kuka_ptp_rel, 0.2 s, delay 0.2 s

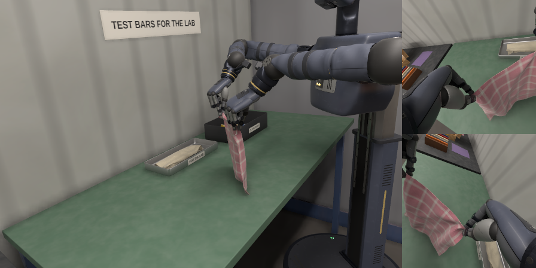R joints 106 47 -102 121 66 -58 71, 510 -90 249, -1 16 -99, 96 27 3, 0, tips 13 39 126, 17 51 126, 7 45 62, -10 43 56, -22 42 51. L joints 103 52 -100 123 64 -61 77, 510 119 250, 1 -21 -98, -99 12 -3, 0, tips 15 -39 125, 16 -53 126, 7 -45 63, -10 -43 56, -22 -41 51. Torso joints 725. Base. Camera 761 989 530, -14 -94 -31, -98 18 -9

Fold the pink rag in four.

R: PTP_REL {A1 -0.94, A2 -0.72, A3 -0.96, A4 -2.06, A5 -0.79, A6 1.63, A7 -0.67}
R: GRIP(0.5)
L: PTP_REL {A1 -1.25, A2 -0.86, A3 -0.61, A4 -2.15, A5 -1.01, A6 1.47, A7 -0.58}
L: GRIP(0.4)
